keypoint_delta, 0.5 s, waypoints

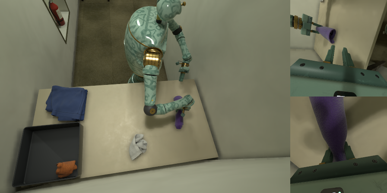R 402 1136 407, 0 100 0, -100 0 3, 31. L 438 1105 692, -20 52 -83, -7 84 54, 25. Base. Camera 1186, 9 90 42, 100 -10 0

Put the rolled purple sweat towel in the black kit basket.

R477414514494500520509500482 L500500500 B500500500
